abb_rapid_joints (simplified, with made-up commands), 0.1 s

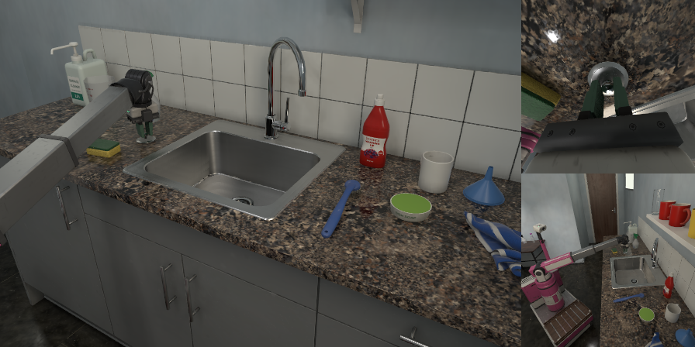R joints -58 102 251 268 3 -99 -55, 491 890 207, -2 7 -100, 92 39 0, 19. Camera 571 -558 775, 20 86 -47, 97 -23 -1
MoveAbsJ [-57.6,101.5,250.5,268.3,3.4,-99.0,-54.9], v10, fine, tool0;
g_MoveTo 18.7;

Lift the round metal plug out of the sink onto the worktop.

MoveAbsJ [-57.6,101.3,250.3,268.0,3.4,-98.7,-54.8], v40, fine, tool0;
g_MoveTo 0.0;
